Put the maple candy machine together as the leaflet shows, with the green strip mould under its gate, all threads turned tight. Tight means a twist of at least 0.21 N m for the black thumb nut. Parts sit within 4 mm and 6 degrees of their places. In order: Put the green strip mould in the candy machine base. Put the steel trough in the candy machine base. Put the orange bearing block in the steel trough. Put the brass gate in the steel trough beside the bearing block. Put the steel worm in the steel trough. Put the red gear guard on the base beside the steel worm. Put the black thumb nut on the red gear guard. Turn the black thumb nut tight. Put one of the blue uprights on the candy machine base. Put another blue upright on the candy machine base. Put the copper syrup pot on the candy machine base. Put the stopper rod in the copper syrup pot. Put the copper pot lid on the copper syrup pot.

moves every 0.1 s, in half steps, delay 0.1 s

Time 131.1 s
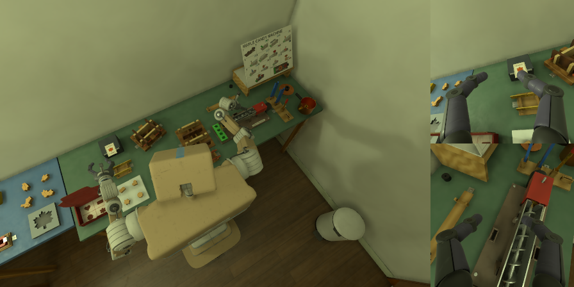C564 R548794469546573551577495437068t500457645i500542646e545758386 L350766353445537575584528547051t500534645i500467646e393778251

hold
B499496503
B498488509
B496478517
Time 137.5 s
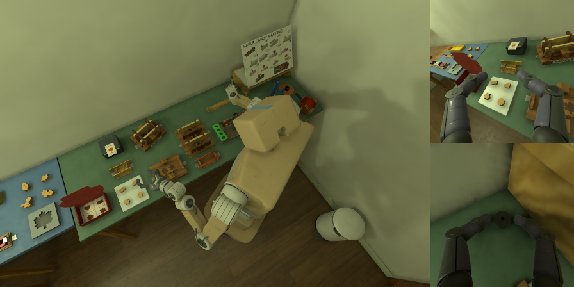C564 R537826540505564577600500493039t500472646i500528646e568764443 L411766334417537543554528580051t500534645i500467646e496778262

Rt500505500
Rt500505500i500495500
Rt500505500i500495500
Rt500505500i500495500
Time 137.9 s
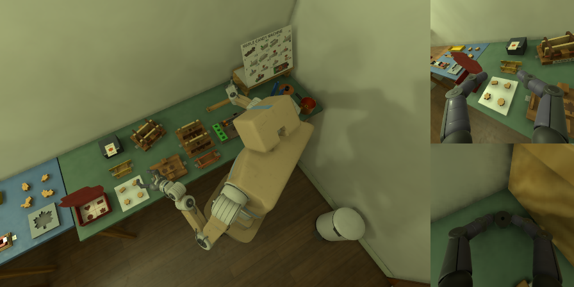C564 R537826540505564577600500493029t500477646i500523646e568764443 L411766334417537543554528580051t500534645i500467646e496778262

Rt500501500i500499500
Rt500512495i500482493
Rt500524489i500466483
Rt500532483i500456473
hold
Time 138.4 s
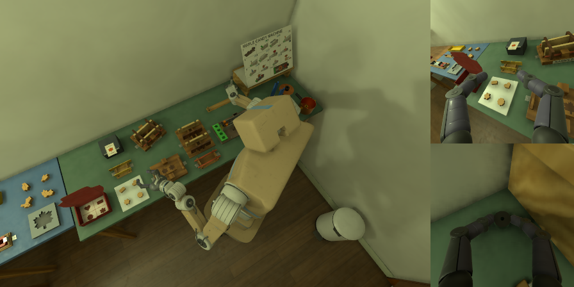C564 R537826540505564577600500493023t500480645i500520646e568764443 L411766334418537543554528580051t500534645i500467646e496778262

R504492499
R503486497t500526488i500463480
R501476497t500520492i500471487
R502470499t500514495i500479492
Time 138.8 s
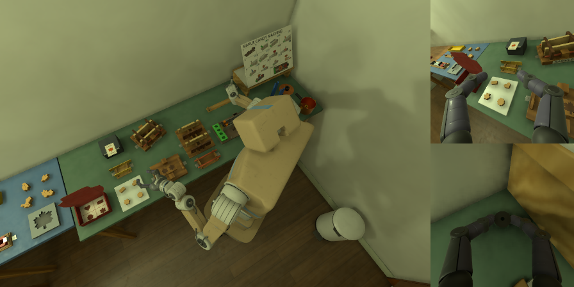C564 R537825540505564576600500493022t500481645i500520646e569765443 L411766334417537543554528580051t500534645i500467646e496778262

R504468499e516504503
R501470497
R501476497
hold
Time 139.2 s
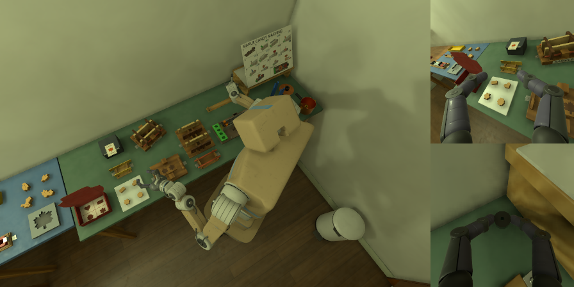C564 R537820540505564577600500493023t500480646i500520646e572766443 L411766334417537543554528580051t500534645i500467646e496778262

hold
hold
R494486485503492501500
R486474469503484501500
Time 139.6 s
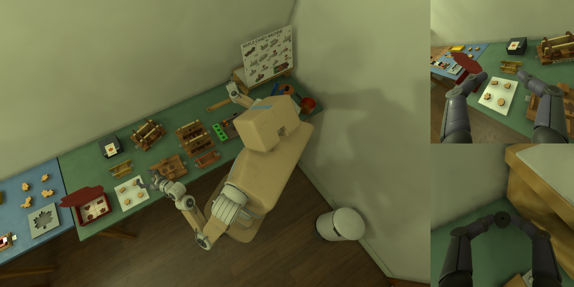C564 R537819540505564576600500493023t500480646i500520646e572766443 L411766334417537543554528580051t500534645i500467646e496778262

R483458455503474501500t500517494i500476490
R482444447503468501500t500520492i500472487
R482424436503458501500t500523490i500468484e577528471
R485412431503454501500t500526488i500464481e571524467
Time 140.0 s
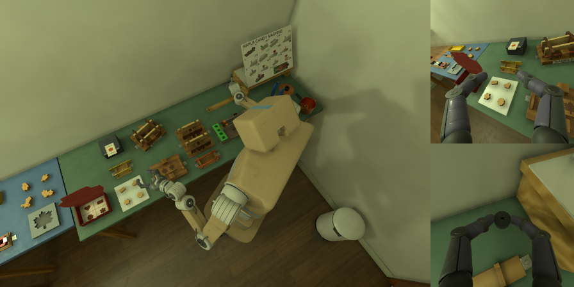C564 R532809530489563577599501514023t500480646i500520646e583773437 L411766334417537543554528580051t500534645i500467646e496778262

R485404426503448501500t500529486i500460477e544526452
R486404428501446502500t500531483i500457473e491530435
R492424443500452500500e430522432
R496446456501456497500e369502440
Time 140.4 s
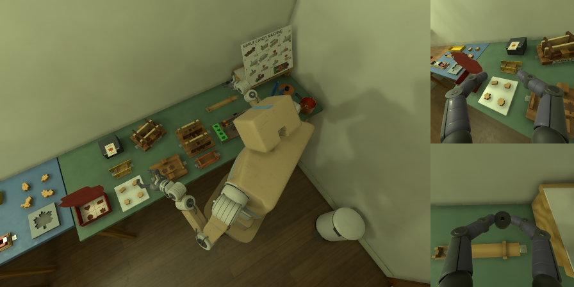C564 R528790515461562569588501548022t500481645i500520646e591778428 L411766334417537543554528580051t500534645i500467646e496778262

R496474472499464496500t500530484i500456473e351478462
R494492479497472497500
R495498487497484499500
hold
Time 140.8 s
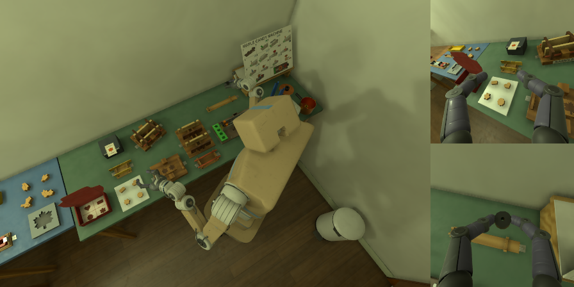C564 R527786510448563558575500567022t500481645i500520646e566776419 L411766334418537543554528580051t500534645i500467646e496778263

Rt500525488i500462479
Rt500520492i500469486
Rt500513495i500478491
B495504492
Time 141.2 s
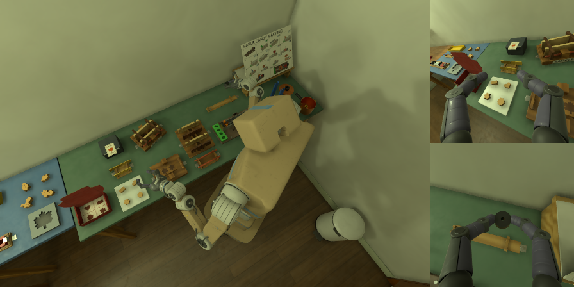C564 R527786509448563557574500568022t500481645i500520646e562774419 L411766334417537543554528580051t500534645i500467646e496778262

B485511476
R504494494500498500500 B473520458
B464527444
B459532435
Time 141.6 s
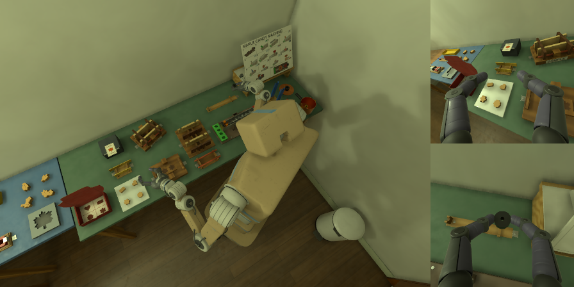C564 R544786503452564561579500562023t500480646i500520646e569774412 L415766339421537550560528575051t500534645i500467646e494778259

B459532435
B461531437
B467525448
B477518463
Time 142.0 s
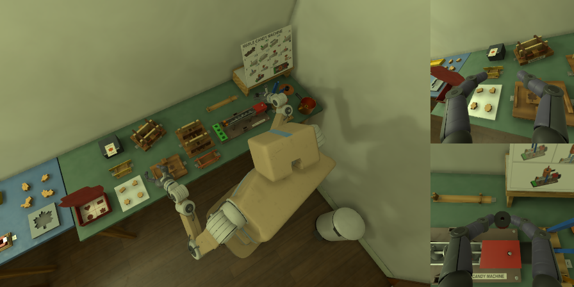C564 R580785482464563569589500546023t500480646i500520646e588773389 L423766343432537563573528563051t500534645i500467646e486778253

B488509481
hold
hold
hold
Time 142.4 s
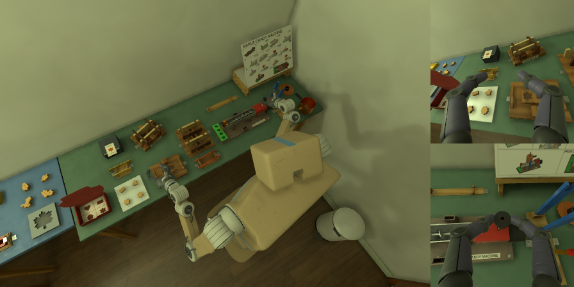C564 R589786476468563570591500542023t500480646i500520646e595774379 L425766345435537566576528559051t500534645i500467646e483778251

hold
hold
hold
hold
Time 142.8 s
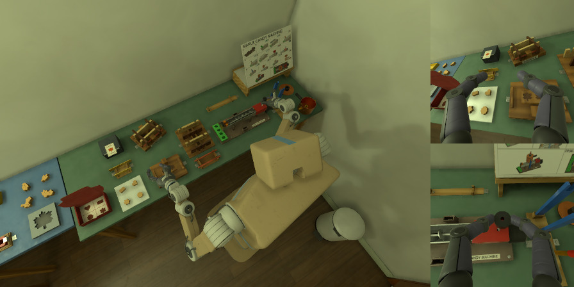C564 R589786476468563570591500542023t500480646i500520646e594773380 L425766345435537566576528559051t500534645i500467646e483778250

hold
hold
hold
R500492496504492499500
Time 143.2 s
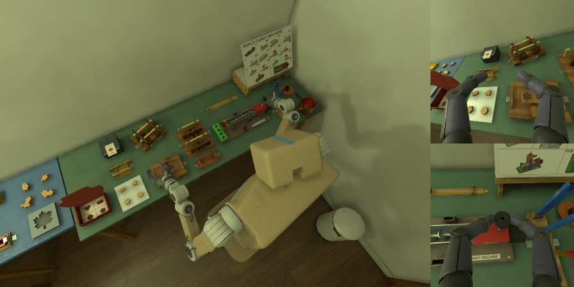C564 R589786476468563570591500542023t500480646i500520646e594774380 L425766345435537566576528559051t500534645i500467646e483778251

R500492494504486499500
R499508492499486498500
R498524490493490498500
R502534493
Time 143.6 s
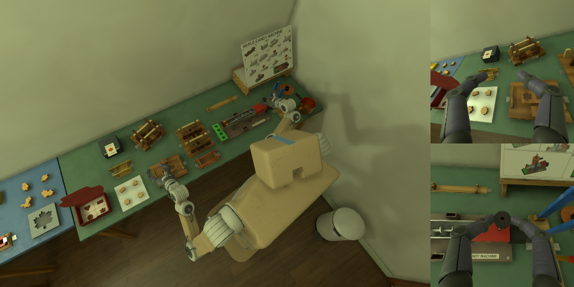C564 R588787475463563568587498549023t500480646i500520646e589769383 L425766345435537566576528559051t500534645i500467646e483778251

R505532496496498500500
R505526496t500516494i500476490
R501510497t500515494i500478491
R501504497
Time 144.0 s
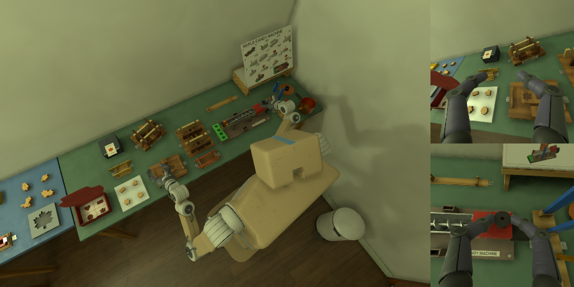C564 R589793474462566565586500551023t500480646i500520646e593772381 L425766345435537566576528559051t500534645i500467646e483778250

R501498497
hold
hold
R501496497503498501500
R499498498503498503500
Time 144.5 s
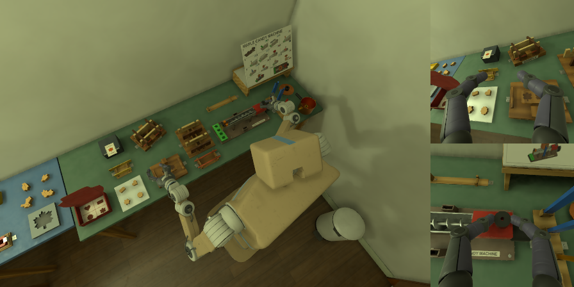C564 R588794474462565565586500551023t500480646i500520646e594773381 L425766345435537566576528559051t500534645i500467646e483778251

R499500498
R501502497
R501504497
R502504499
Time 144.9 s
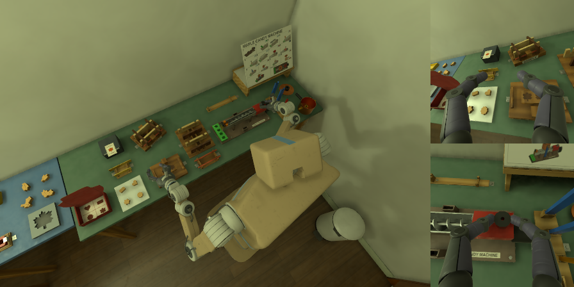C564 R588795474461564566586500551023t500480646i500520646e594773380 L425766345435537566576528559051t500534645i500467646e483778251

R502504499
R503504497
R503506497
R501506497
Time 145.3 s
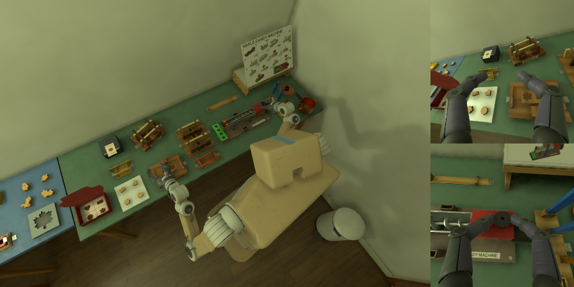C564 R588797474461564566586500551023t500480646i500520646e595774379 L425766345435537566576528559051t500534645i500467646e483778251

R501506497
R501504497
R501502497
Rt500516494i500476490
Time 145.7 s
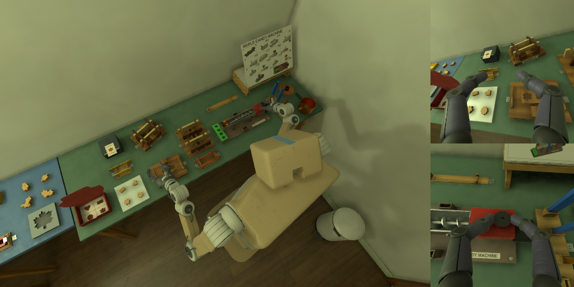C564 R588798475461564566586500551023t500480646i500520646e596775378 L425766345435537566576528559051t500534645i500467646e483778251

hold
Rt500519492i500471487
Rt500516494i500476490
Rt500505498i500491497
Rt500499500i500501500
Rt500497500i500503500
Rt500495500i500505500
Rt500493500i500506500
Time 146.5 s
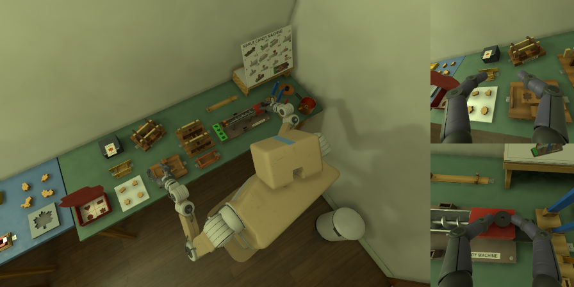C564 R588798474461564566586500551028t500478646i500523646e596775377 L425766345435537566576528559051t500534645i500467646e483778251

Rt500495500
hold
Ri500501500
R502494499492500496500
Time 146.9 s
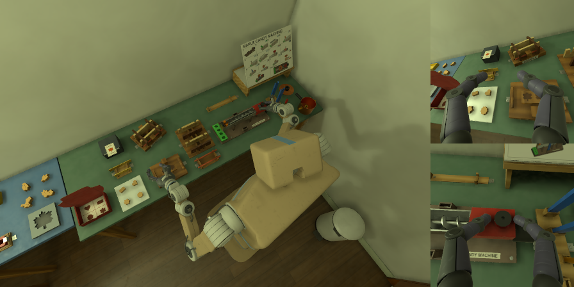C564 R588799474461564566586500551039t500472646i500528646e597775377 L425766345435537566576528559051t500534645i500467646e483778251

R502494499484500491500
R499494503475500484500
R499492503466500478500
R499492503459500475500
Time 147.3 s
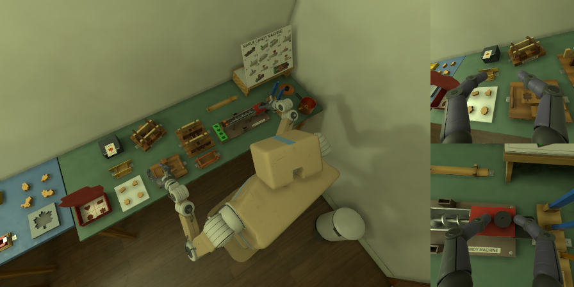C564 R588799475466575556586500551039t500472646i500528646e597773382 L425766345435537566576528559051t500534645i500467646e483778251

R499492503453500473500
R500492504453500471500
R498492505453500471500
R499492503455500472500
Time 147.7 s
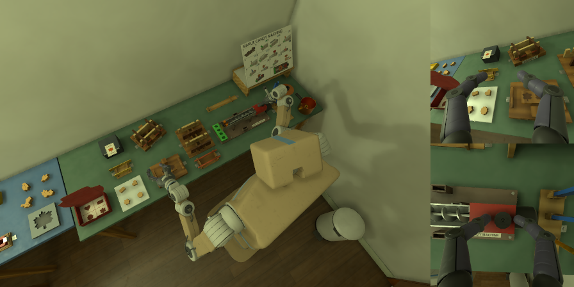C564 R588798475483594528586500551039t500472646i500528646e601766396 L425766345435537566576528559051t500534645i500467646e483778251

R500492500461500476500
R500494500473500485500
R500494500482494487500
R501496497493454492500
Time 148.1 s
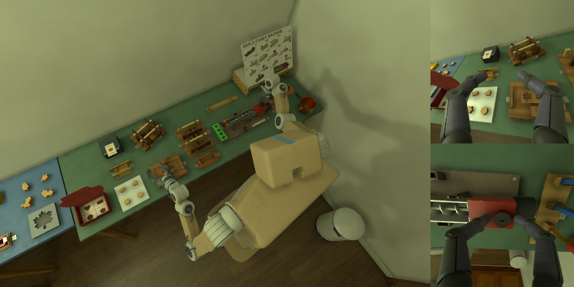C564 R588798475498600503586500552039t500472646i500528646e604752410 L425766345435537566576528559051t500534645i500467646e483778250

R500496496499410496500e508468521
R500496496500388500500
R499496496500384500500
R499498498500384500500
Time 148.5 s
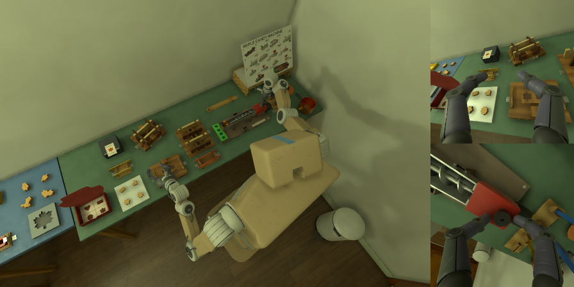C564 R588798475501600501548499588039t500472646i500528646e605746414 L425766345435537566576528559051t500534645i500467646e483778250

R499496498500384500500
R500494496500386500500
R502496495499384498500
R502496495499384498500
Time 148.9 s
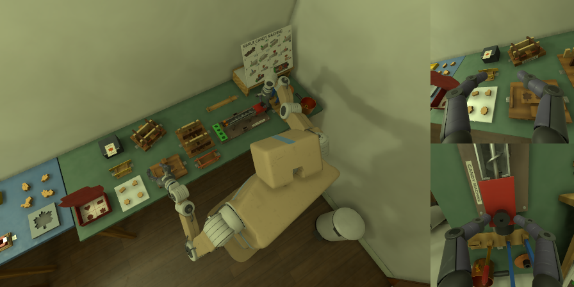C564 R588798476500600502466498594039t500472646i500528646e608739418 L425766345435537566576528559051t500534645i500467646e483778250

R502494495499382498500
R500496496498384501500
R500496496500384500500
R500496496500384500500
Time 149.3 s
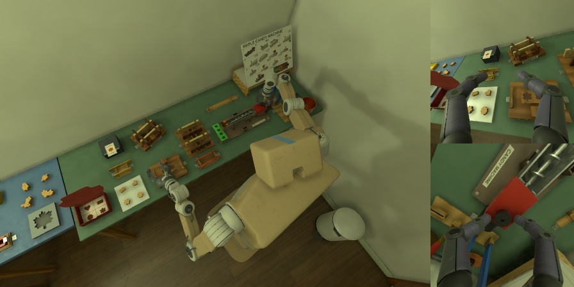C564 R588798476500600501404500527039t500472646i500528646e611733420 L425766345435537566576528559051t500534645i500467646e483778250

R500494496499382498500
R500494496499384498500
R500496496502386499500
R500498496502384499500
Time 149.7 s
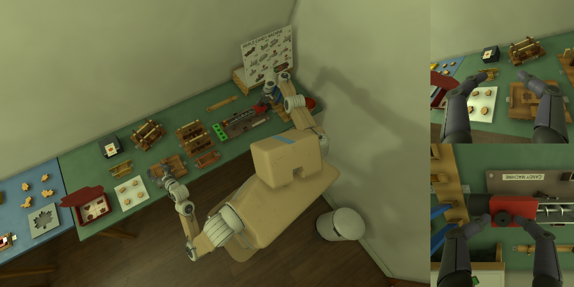C564 R588798475500600501416500445039t500472646i500528646e611728422 L425766345435537566576528559051t500534645i500467646e483778250

R500496496502384499500
R500494496499382498500
R500496496499382498500
R499496496500384500500
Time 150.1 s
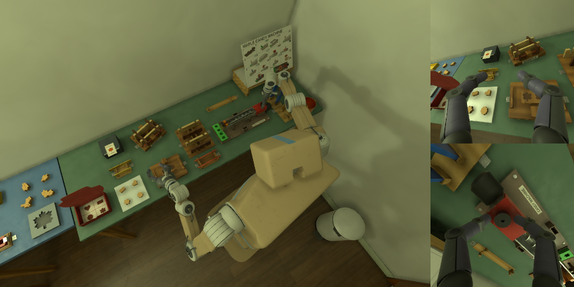C564 R588798475500600501486501401039t500472646i500528646e611726422 L425766345435537566576528559051t500534645i500467646e483778250

R500496496502392499500
R500496496502430499500
hold
R500496496500496500500
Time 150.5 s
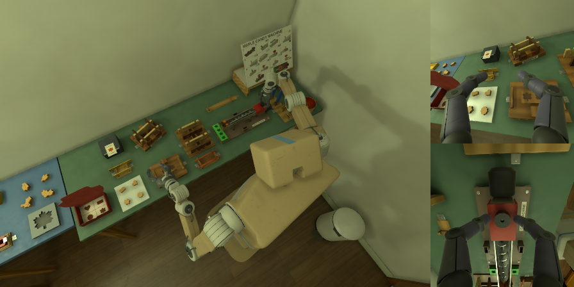C564 R588798476500600501544501410039t500472646i500528646e610725423 L425766345435537566576528559051t500534645i500467646e483778250

hold
hold
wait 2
R499496492
hold
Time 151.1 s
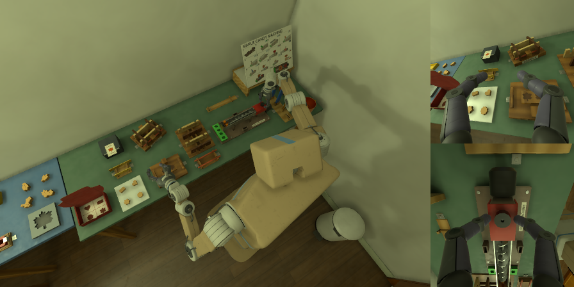C564 R588798476500600501546501411039t500472646i500528646e610724423 L425766345435537566576528559051t500534645i500467646e483778250

hold
hold
Rt500511500i500488500
hold
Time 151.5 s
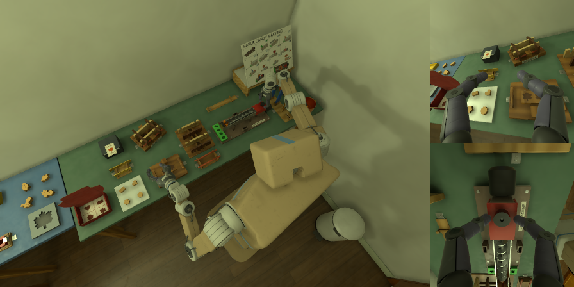C564 R588798475500600501546501411039t500472646i500528646e610725423 L425766345435537566576528559051t500534645i500467646e483778250

Rt500508500i500492500
Rt500507497i500489496
Rt500519491i500472486
Rt500529484i500459474
hold
